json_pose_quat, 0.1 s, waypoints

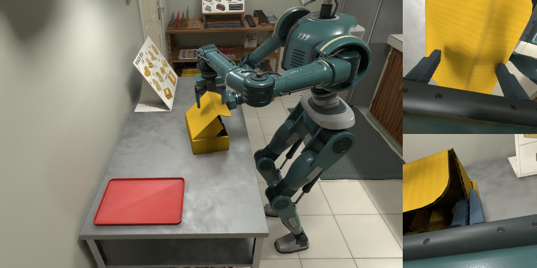R 463 -57 898, 98 8 -16, 8 -100 -5, 3. L 459 47 967, -4 -1 -100, -99 -11 4, 93. Base. Camera 551 1046 1533, -4 -81 -58, -100 7 -4
{"right": {"position": [0.463, -0.057, 0.898], "rotation": [0.043, -0.760, -0.014, -0.648], "gripper": 0.003}, "left": {"position": [0.459, 0.047, 0.967], "rotation": [0.016, 0.745, -0.666, -0.010], "gripper": 0.093}, "base": [0.000, 0.000, 0.000]}

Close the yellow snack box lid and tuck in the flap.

{"right": {"rotation": [0.040, -0.763, -0.012, -0.645], "gripper": 0.005}, "left": {"position": [0.459, 0.046, 0.959], "rotation": [0.020, 0.744, -0.668, -0.012]}}
